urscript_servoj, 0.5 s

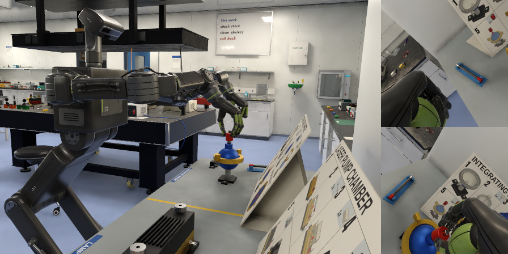R joints 93 11 -85 83 -123 81 -112, 571 36 183, 0 0 -100, 100 9 0, 19, tips 15 31 124, 22 65 125, 4 65 125, -13 59 122, -28 61 109. L joints 72 55 -54 94 67 -77 23, 567 301 189, -1 0 -100, -98 18 1, 0, tips 21 -44 80, 17 -48 125, 6 -44 75, -10 -40 67, -22 -39 60. Torso joints 378. Base. Camera 735 -1071 379, -27 95 -16, 96 28 2
servoj([1.6158, 0.1954, -1.4892, 1.4490, -2.1394, 1.4084, -1.9478]) # right
rq_move(204) # right
set_thumb([0.015, 0.031, 0.124]) # right
set_index([0.022, 0.065, 0.125]) # right
set_middle([0.004, 0.065, 0.125]) # right
set_ring([-0.013, 0.059, 0.122]) # right
set_little([-0.028, 0.061, 0.109]) # right
servoj([1.2539, 0.9668, -0.9493, 1.6468, 1.1662, -1.3451, 0.3948]) # left
rq_move(255) # left
set_thumb([0.021, -0.044, 0.080]) # left
set_index([0.017, -0.048, 0.125]) # left
set_middle([0.006, -0.044, 0.075]) # left
set_ring([-0.010, -0.040, 0.067]) # left
set_little([-0.022, -0.039, 0.060]) # left
set_torso([0.378])
set_base([0.000, 0.000, 0.0000])

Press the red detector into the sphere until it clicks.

servoj([1.6054, 0.1997, -1.4979, 1.4565, -2.1499, 1.3996, -1.9390]) # right
rq_move(244) # right
set_thumb([0.017, 0.045, 0.120]) # right
set_index([0.021, 0.055, 0.122]) # right
set_middle([0.004, 0.060, 0.123]) # right
set_little([-0.027, 0.062, 0.109]) # right
servoj([1.2540, 0.9681, -0.9489, 1.6489, 1.1663, -1.3455, 0.3959]) # left
set_thumb([0.021, -0.044, 0.081]) # left
set_base([0.000, 0.000, -0.0002])
